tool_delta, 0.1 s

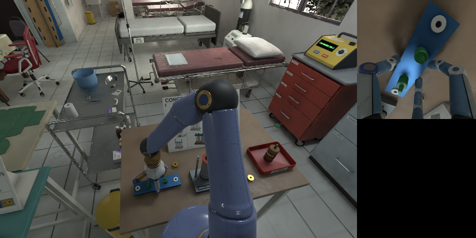R -100 737 359, 1 100 -2, -23 3 97, 58, tips 0 -46 146, 25 21 145, -25 21 145. Base. Camera 761, 0 69 73, 100 0 0

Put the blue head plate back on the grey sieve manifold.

R497500458500500500485t500518497i494491497m506489497 B500500500
